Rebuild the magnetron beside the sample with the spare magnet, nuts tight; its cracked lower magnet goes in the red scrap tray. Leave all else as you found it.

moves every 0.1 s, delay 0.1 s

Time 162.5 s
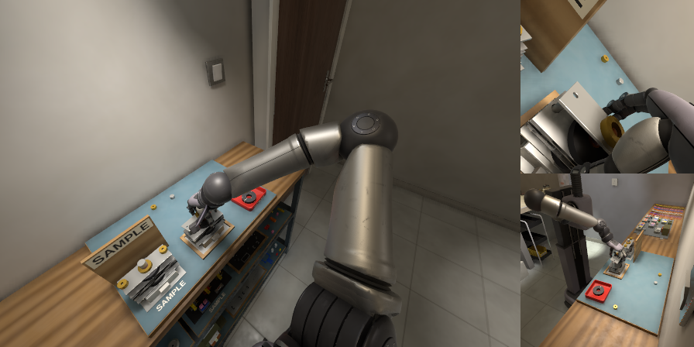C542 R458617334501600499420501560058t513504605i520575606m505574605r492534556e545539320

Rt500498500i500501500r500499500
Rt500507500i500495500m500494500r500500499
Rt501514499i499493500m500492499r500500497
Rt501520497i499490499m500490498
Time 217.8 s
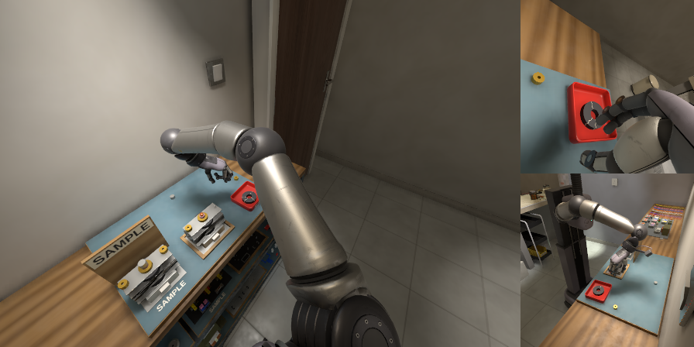C542 R466612372500600500596500528030t512518605i520561605m505561605r492534555e503548322

R515525546501468500500
R516528548501475500500
R515528544501483500500
R512527535
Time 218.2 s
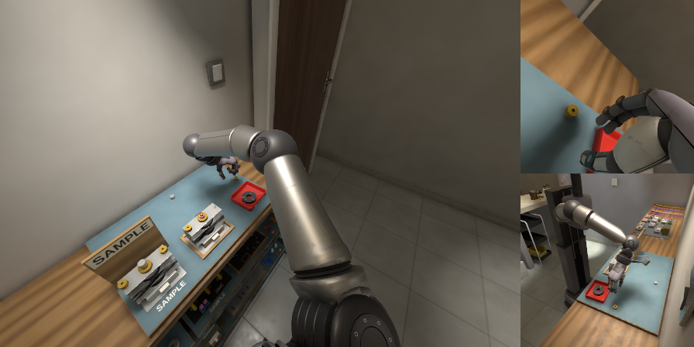C542 R472622390500600499575500566030t512518605i520561605m505561605r492534555e508555326

R508519522501496501500
R504510510
hold
R500499499500500500500
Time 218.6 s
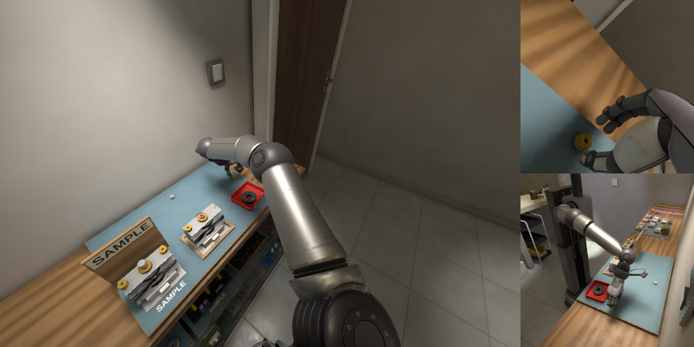C542 R475628398500600500571500570030t512518605i520561605m505561605r492534555e508560327

hold
hold
R500500499t500502500i500499500
R500507499t501505499i500498500m500499500
